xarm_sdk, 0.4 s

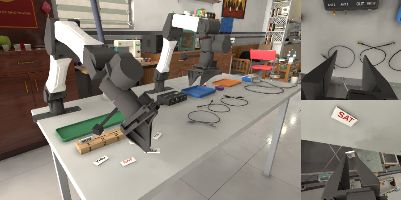R 601 -175 838, 50 43 -75, -71 70 -6, 19. L 393 250 900, 2 -12 -99, 14 98 -12, 63. Camera 945 -405 1114, -77 55 -33, 58 81 -1
right.set_servo_cartesian([600.7, -175.2, 838.4, -175.2, 41.0, -131.5])
right.set_gripper_position(213)
left.set_servo_cartesian([393.4, 249.5, 900.0, -173.4, 2.0, 172.0])
left.set_gripper_position(714)

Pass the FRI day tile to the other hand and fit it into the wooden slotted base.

right.set_servo_cartesian([547.1, -152.6, 856.3, -163.7, 44.3, -110.2])
right.set_gripper_position(100)
left.set_servo_cartesian([384.7, 197.8, 907.9, -164.4, 4.1, 165.3])
left.set_gripper_position(588)
